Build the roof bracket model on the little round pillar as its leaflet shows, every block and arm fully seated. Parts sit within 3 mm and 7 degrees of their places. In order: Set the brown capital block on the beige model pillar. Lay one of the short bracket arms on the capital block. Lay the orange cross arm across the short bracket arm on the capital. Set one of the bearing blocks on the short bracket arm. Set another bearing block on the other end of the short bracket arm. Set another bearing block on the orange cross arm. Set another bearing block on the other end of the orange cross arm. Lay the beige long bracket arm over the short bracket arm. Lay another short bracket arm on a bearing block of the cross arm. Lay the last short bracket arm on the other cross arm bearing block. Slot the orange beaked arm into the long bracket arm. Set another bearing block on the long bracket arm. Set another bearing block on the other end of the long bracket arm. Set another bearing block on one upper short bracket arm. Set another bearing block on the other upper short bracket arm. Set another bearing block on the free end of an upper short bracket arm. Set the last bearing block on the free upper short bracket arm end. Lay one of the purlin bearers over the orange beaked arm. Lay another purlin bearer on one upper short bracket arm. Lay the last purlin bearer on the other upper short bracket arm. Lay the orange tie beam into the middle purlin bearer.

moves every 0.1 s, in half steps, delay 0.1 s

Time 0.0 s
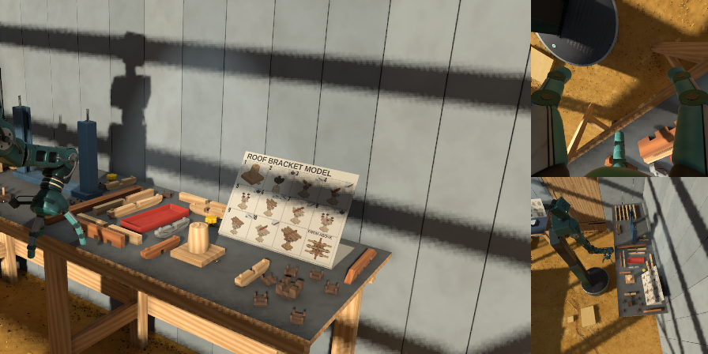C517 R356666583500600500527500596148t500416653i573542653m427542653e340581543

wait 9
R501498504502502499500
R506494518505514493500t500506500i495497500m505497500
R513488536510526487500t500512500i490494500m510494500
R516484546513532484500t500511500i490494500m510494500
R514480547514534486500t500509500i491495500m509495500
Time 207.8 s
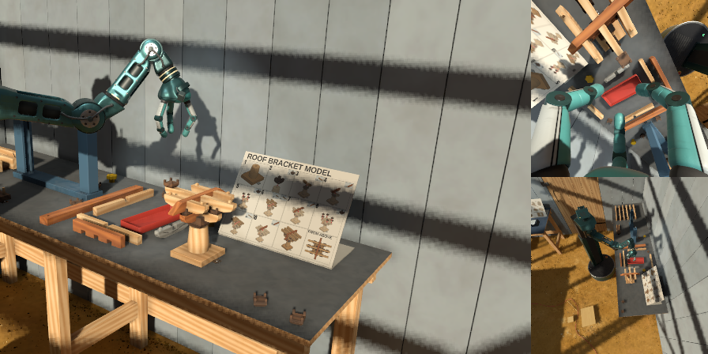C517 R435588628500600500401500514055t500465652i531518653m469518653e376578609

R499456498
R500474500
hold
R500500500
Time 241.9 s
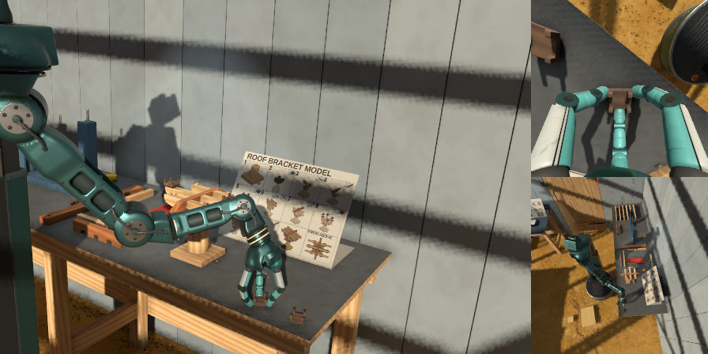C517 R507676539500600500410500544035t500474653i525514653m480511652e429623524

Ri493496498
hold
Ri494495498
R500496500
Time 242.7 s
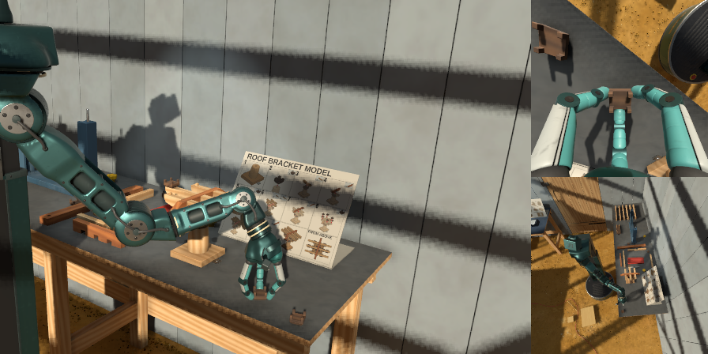C517 R507669539500600500410500544034t500475653i524514653m480512652e430623524

R500460500t500506498i493494497m503499499
R500484500i493494497
Ri493493497
Rt500507498i492493497
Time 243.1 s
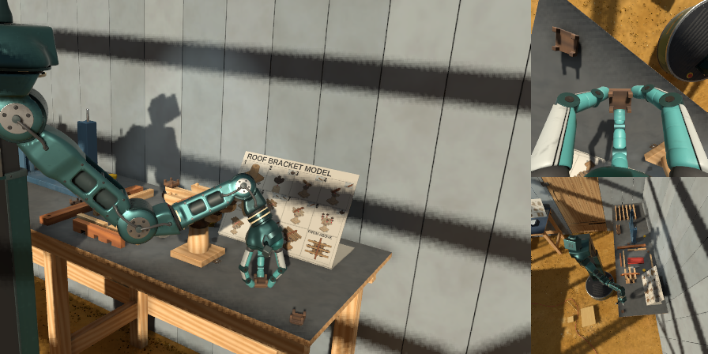C517 R507662539500600500410500544034t500475653i524514653m480511652e431622525

R500494500i492493497
R502462506500498500500i492493497m503499499
R505424516500494500500i492493497m502499499
R509404537500488500500i492493497
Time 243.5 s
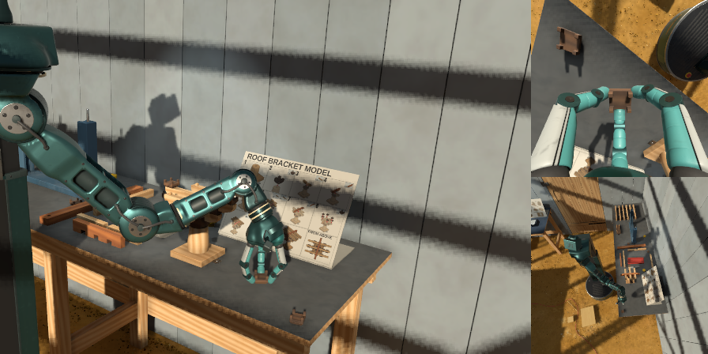C517 R507657540500600500410500543034t500475653i524514653m480511652e432621525

R509402554500484500500i492493497
R510412571500482500500i492493496m502500499
R510420584500480500500i492493496m502500499
R508432593500478500500i492492496m502500499
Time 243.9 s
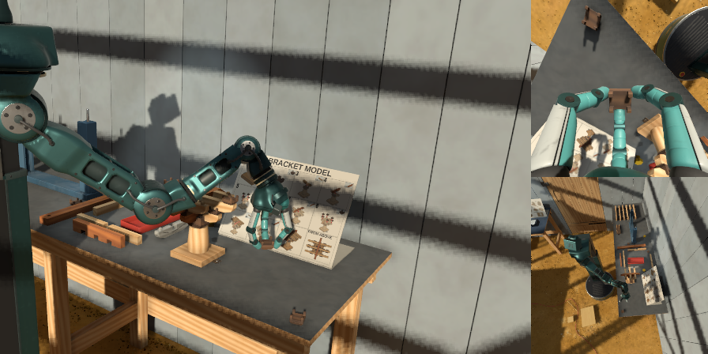C517 R509638551500600500405500533034t500475653i524514653m480511652e438612532

R501438598500478500500i493493497m502500500
R495446603500476500500i493492497m502500500
R486452605500476500500t500507497i493492497m502500500
R476458605500476500500i493492497m502500499
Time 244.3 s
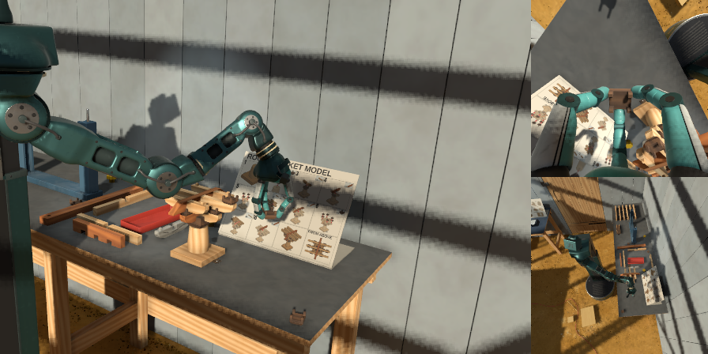C517 R509626572500600499401500517034t500475653i524514653m480512652e442600543

R468460604503476500500i493492497m502500499
R457460600503476500500i493492497m502500499
R449460597500476500500i493492497m502500500
R440460591500476500500i493492497m502500500
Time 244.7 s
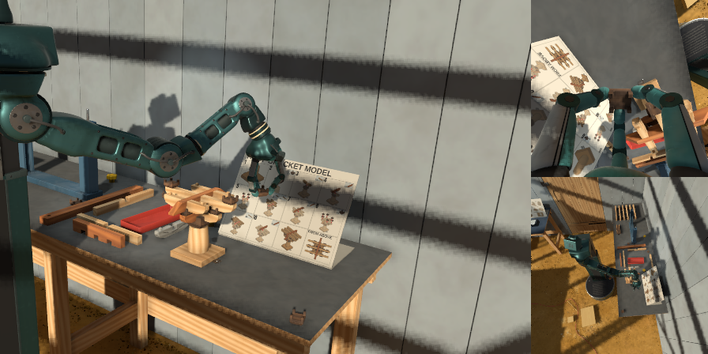C517 R502618593500600500400500500034t500475653i524514653m480512652e439590554

R430462586500476500500i493492497m502500500
R421462578502476499500i493492497m502500499
R413464571502476499500i493492497m502500499
R406468562501474502500i493492497m502500499
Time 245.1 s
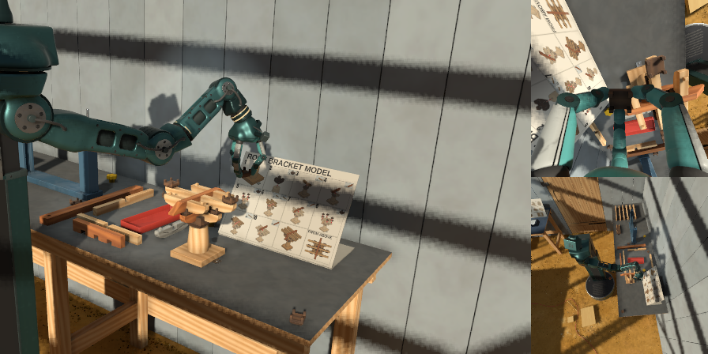C517 R488610610501600500402500483034t500475653i524514653m480512652e433586564

R401476555500474503500i493492497m502500500
R398486548500474500500i493492497m502500500
R395502542500476500500i493492497m502500500
R407534530498478501500i493492497m502500499
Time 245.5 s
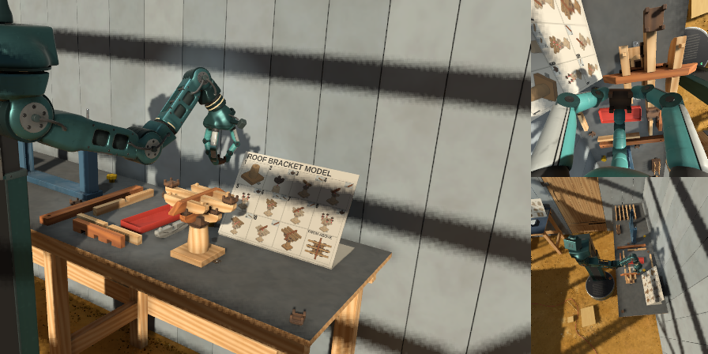C517 R467606621501600500406501465034t500475653i524514653m480512652e423588571

R423562522500482503500i493492497m502500499
R455578510501488502500i493492497m502500499
R482574504500494500500i493492497m502501500
R497548500i493492497m502501500
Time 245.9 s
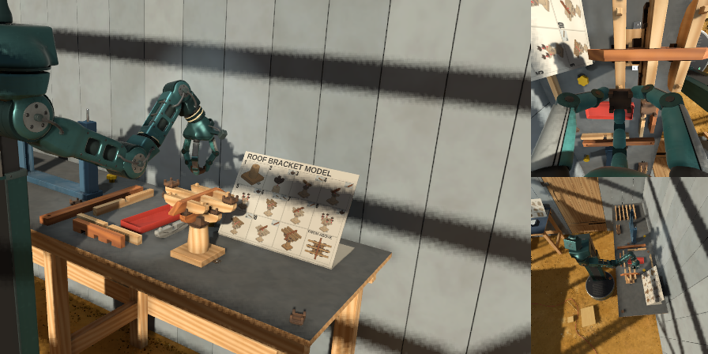C517 R454618625500600500411500455034t500475653i524514653m480512652e413599571

Ri493492497m502501500
Ri493492497m503501499
Ri493492497m503501499
R502500499i493492497m503501499
R502506499501500502500i493492497m502501500
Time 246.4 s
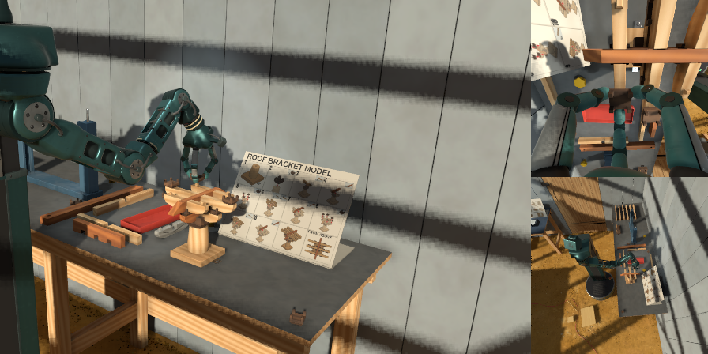C517 R454622625500600500411500454034t500475653i524514653m480511652e412602570

R500510500i493492497m502501500
R498512501i493492497m502501500
R498510501i493492497m503501499
R499510498i493492497m503501499
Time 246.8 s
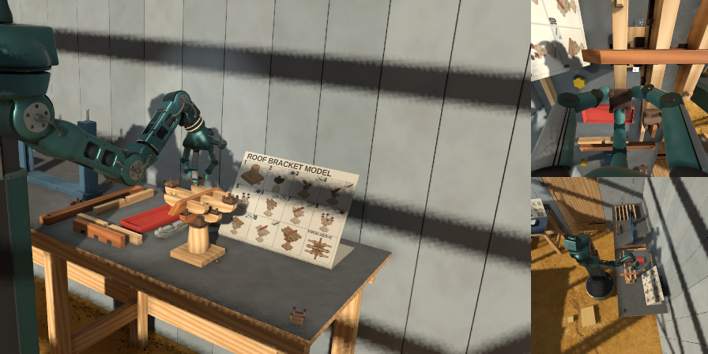C517 R454624625500600500411500454034t500475653i524514653m480512652e412603569

R499508498i493492497m503501499
R499506498500498500500i493492497m502501500
Ri493492497m502501500
R499504498i493492497m502501500
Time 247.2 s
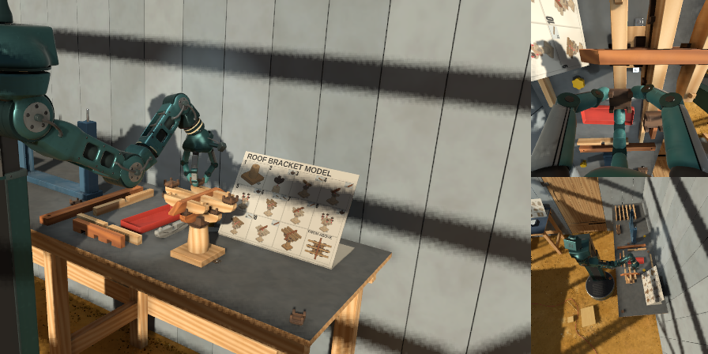C517 R454625625500600500411500454034t500475653i524514653m480512652e412604569

R500504500500498500500i493492497m503501499
Ri493492497m503501499
Ri493492497m503501499
Ri493492497m503501500
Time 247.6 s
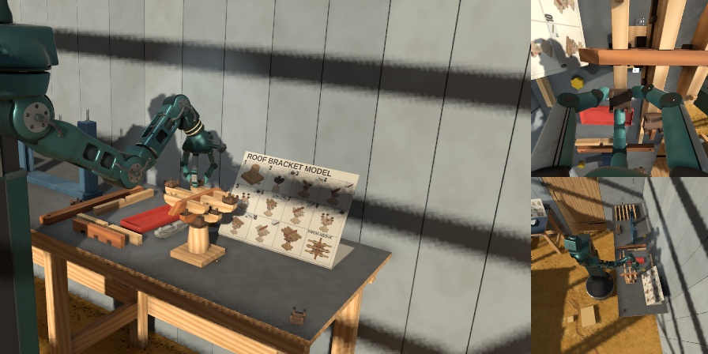C517 R454626625500600500412500453034t500475653i524514653m480511652e412604568

Ri493492497m503501500
Rt500505498i494494497m502501499
Rt500502499i498498499m501500499
Rt500499500i501500500m499500500
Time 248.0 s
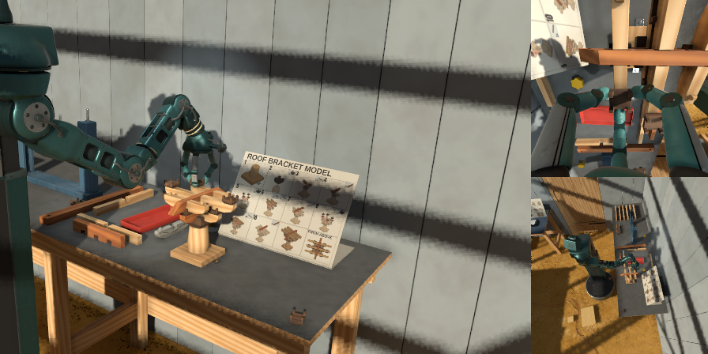C517 R454626625500600500412500453034t500475653i524514653m480512652e412604568

Rt500499500i501501500m499501500
Rt500498500i501501500m498501500
Rt500498500i502501500m497502500
Rt500494500i505503500m494504500
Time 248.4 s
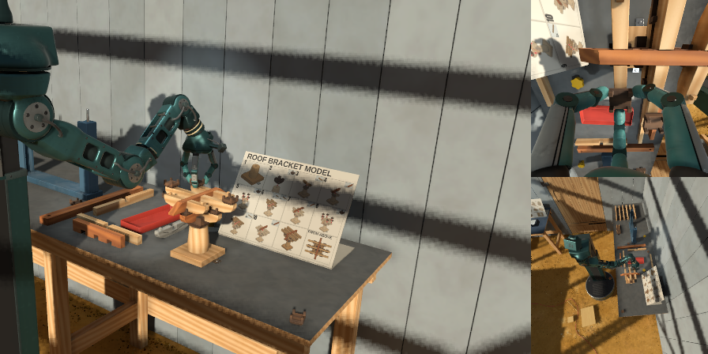C517 R454626625500600500412500453038t500473653i526515653m479512652e412604568

Rt500491499i507504499m491505500
Rt500493499i504502499
Rt500497500
R499496498i499500500
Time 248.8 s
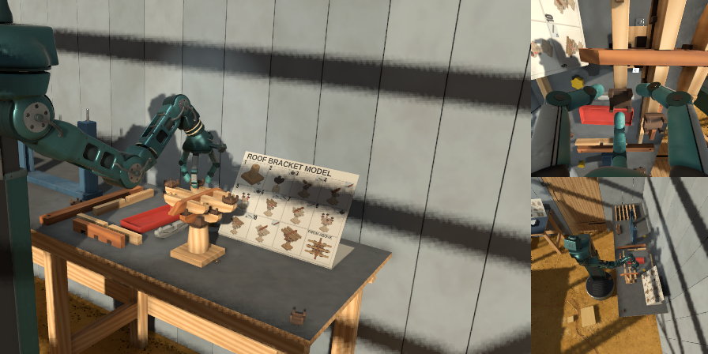C517 R454626625500600500412500453054t500464652i532518652m470517652e412604569

R499478498
R500458500
R500444500
R500446500
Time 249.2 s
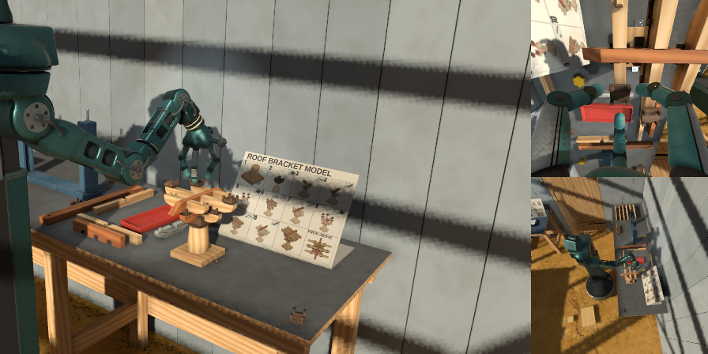C517 R454621625500600500412500453055t500464653i531518652m469518652e412602570

R500466500
hold
hold
R522500470500506500500
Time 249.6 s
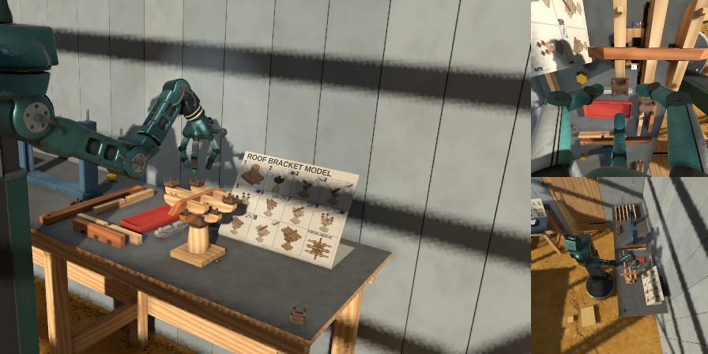C517 R454615625500600500412500453055t500464653i531518652m469518652e413598572

R544498437500510500500
R563500412500514500500
R566500409500514500500
R568500408500516497500
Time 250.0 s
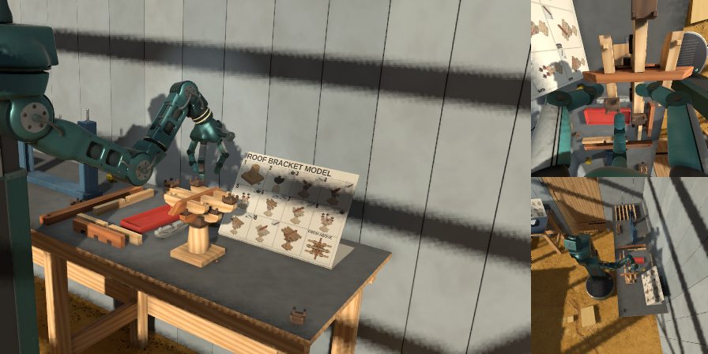C517 R463615613500600500409500459055t500464653i531518652m469518652e418601567

R566500409500516497500
R564500411499516498500
R566500409499516498500
R568500408499514498500
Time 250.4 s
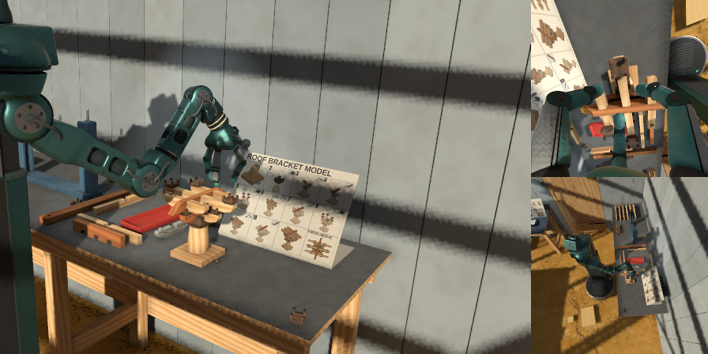C517 R476615594501600501405501470055t500464653i531518652m469518652e426605557

R566500409499514498500
R564500411500516497500
R566500409500516497500
R566500409502514499500
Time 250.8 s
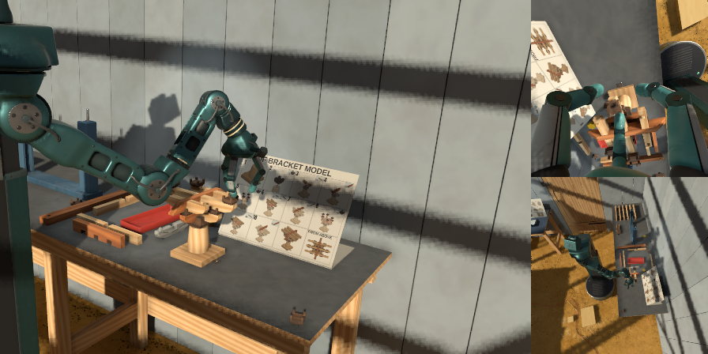C517 R490615575503600501402503480055t500464653i531518652m469518652e434606547

R568500408499514498500
R566500409499516498500
R564500411500516497500
R564502411500516497500
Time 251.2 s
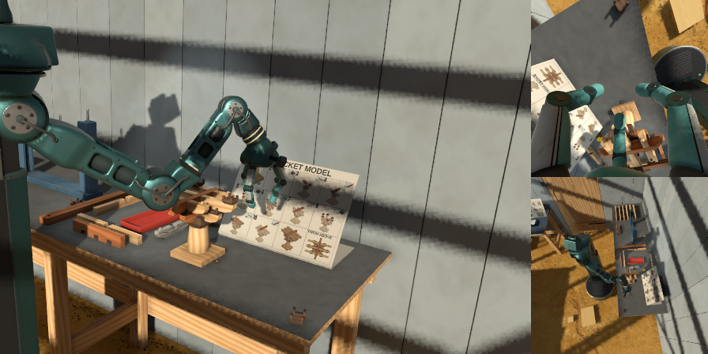C517 R503615557503600500400503491055t500464653i531518652m469518652e441605537

R566506409500516497500
R566514409500514497500
R564522411500514497500
R561536416499516498500
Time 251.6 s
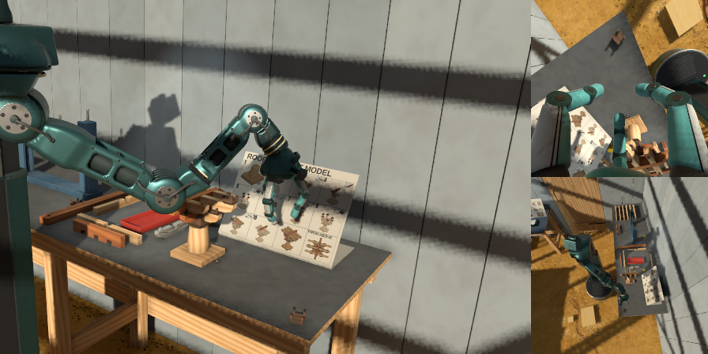C517 R517617538504600500400504501055t500464653i531518652m469518652e447602526

R556550423498516497500
R546572436499516496500
R536588451500516497500
R520602471500514497500
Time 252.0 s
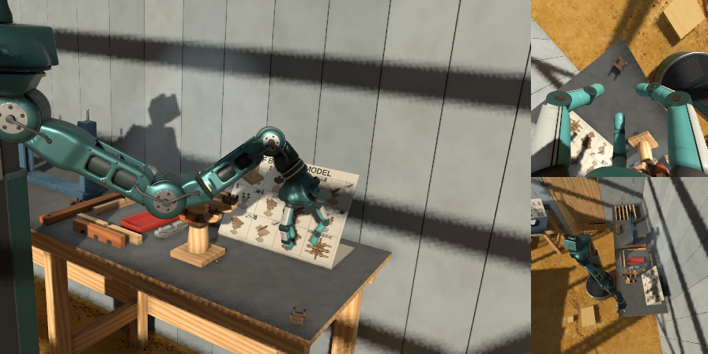C517 R527629523505600499401505513055t500464653i531518652m469518652e449602517

R510608487499514496500
R503614498499516496500
R500608503498514497500
R500596503499510498500
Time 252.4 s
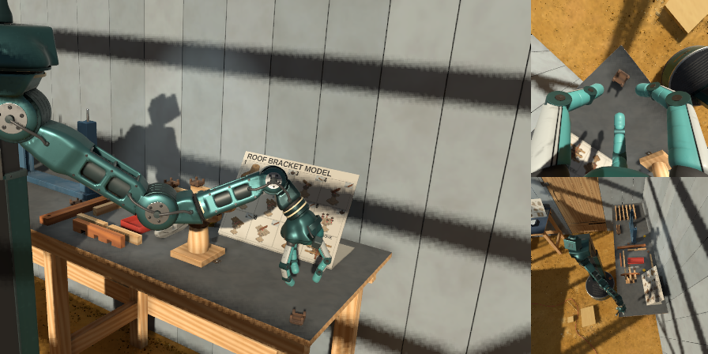C517 R530651520506600498403507523055t500464653i531518652m469518652e446608515

R498578501500506497500
R500544500500504497500
hold
R501500502
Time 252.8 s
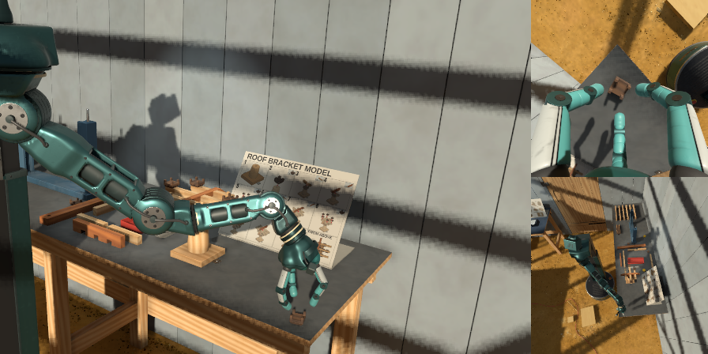C517 R530664520507600498404508527055t500464653i531518652m469518652e443611516

hold
hold
R500516500
R499532498
R499542498
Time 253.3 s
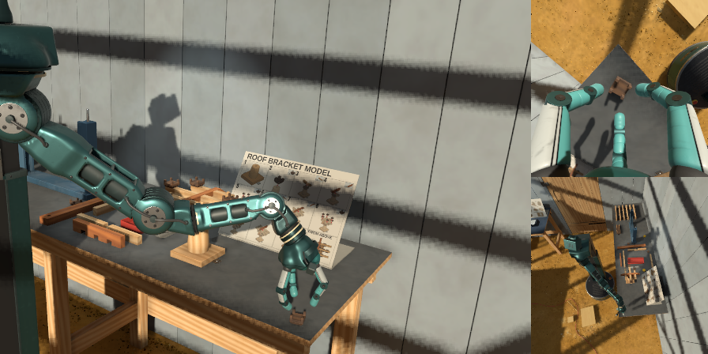C517 R530665521508600498404508527055t500464653i531518652m469518652e443611516

R502542499
R502538499
R500530500500498500500
R500516500
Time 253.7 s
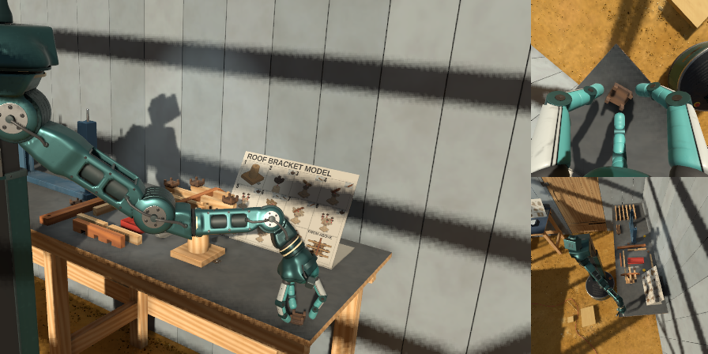C517 R530673520507600498404508527055t500464653i531518652m469518652e444611516

R500506500
hold
hold
Rt500506500i496498500m504498500
hold
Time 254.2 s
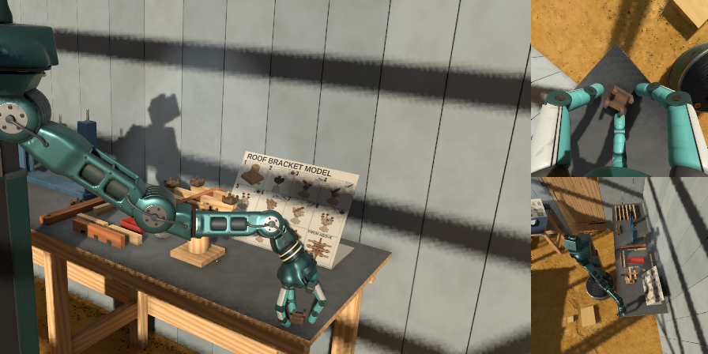C517 R530676520507600498404508526055t500464653i531518652m469518652e444610516

Rt500506499i496498500
Rt500506499i496498500m504498500
Rt500505500i496498500m504498500
Rt500504500i496498500
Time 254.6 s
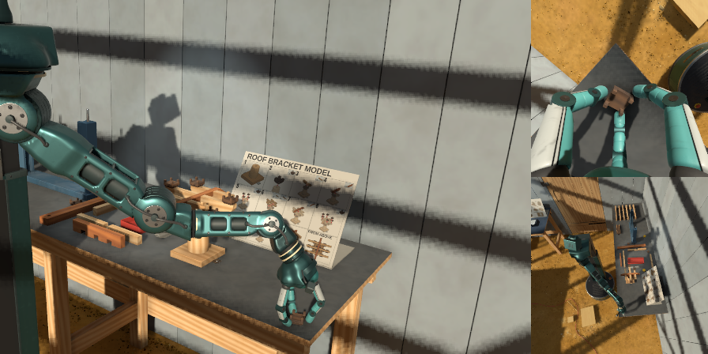C517 R530676520507600498404508526043t500472652i527515652m473515652e444610516

Rt500504500i496498500m504498500
Rt500501500i499500500m501500500
Rt500503499i495497498m505497498
Rt500504498i494496497m506496497
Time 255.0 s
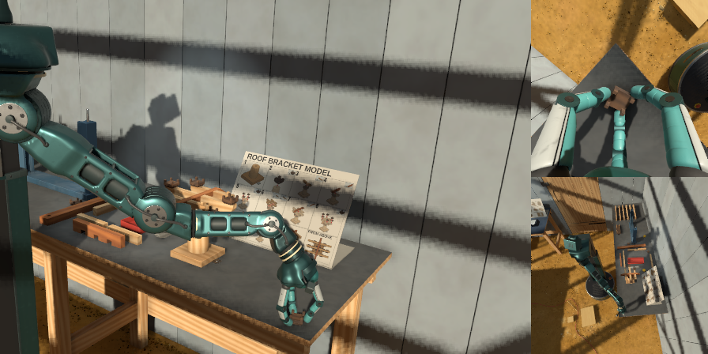C517 R530675520507600498404508526037t500476652i524514653m476514653e444610516

Rt500505498i493496497m507496497
Rm506496498
hold
hold
R500484500
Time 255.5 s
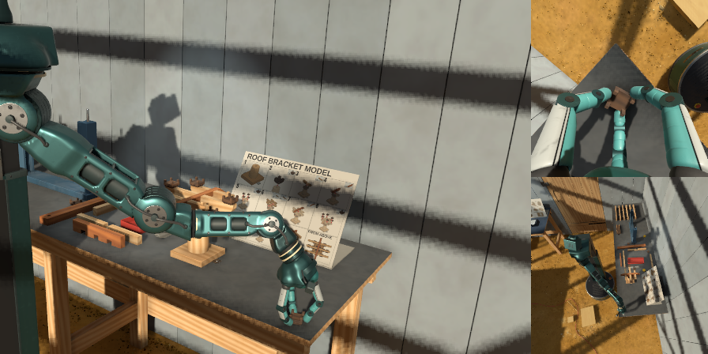C517 R530676520507600498404508526035t500477652i523513652m476514652e444610516

R500460500
R500440500
R500432500
R500446500
